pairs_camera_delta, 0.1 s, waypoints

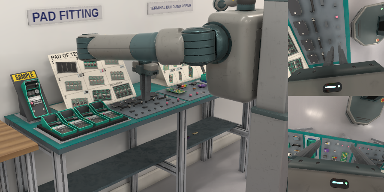R 382 -209 1862, 2 96 29, -72 22 -66, 128. L 7 6 1692, 1 96 29, 68 21 -70, 17. Base. Camera 572, -1 -95 -30

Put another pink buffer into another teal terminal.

R: position x=+0 y=+0 z=+0 rotation rx=+0.1 ry=+0.0 rz=+0.0 | L: position x=+56 y=-5 z=+36 rotation rx=+0.2 ry=-0.3 rz=-0.4 grip=+1 | base forward=+0 left=+0 turn_left=-0.1
